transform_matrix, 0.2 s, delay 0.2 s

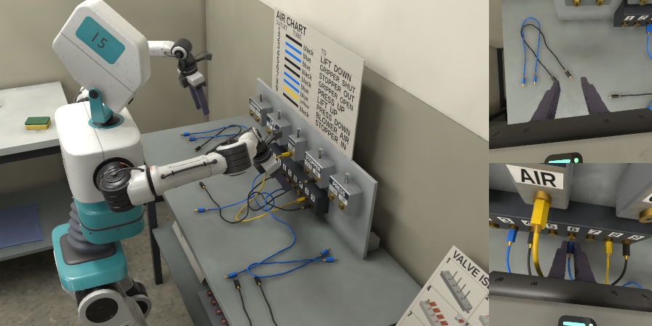R 647 -43 925, 54 -1 -84, -1 -100 0, 14. L 479 351 1079, 27 4 -96, 14 -99 0, 45. Base. Camera -124 -1472 2010, 34 78 -52, 92 -39 1
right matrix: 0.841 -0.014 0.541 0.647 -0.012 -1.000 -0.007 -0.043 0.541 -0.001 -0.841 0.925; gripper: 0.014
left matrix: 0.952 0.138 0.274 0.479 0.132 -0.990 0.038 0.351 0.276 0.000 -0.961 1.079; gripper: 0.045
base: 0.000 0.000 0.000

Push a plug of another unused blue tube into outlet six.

right matrix: 0.839 -0.014 0.544 0.663 -0.011 -1.000 -0.009 -0.044 0.544 0.001 -0.839 0.924; gripper: 0.000
